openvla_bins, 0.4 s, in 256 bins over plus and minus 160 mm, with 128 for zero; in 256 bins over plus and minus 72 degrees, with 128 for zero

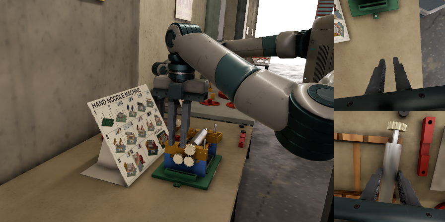R -36 43 1405, -2 97 26, -43 23 -87, 37. L 28 79 704, -5 96 27, 93 14 -34, 19. Base. Camera 483, 5 -96 -27

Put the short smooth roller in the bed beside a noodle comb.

180 108 61 125 161 122 0 128 128 128 128 128 128 39 128 128 128
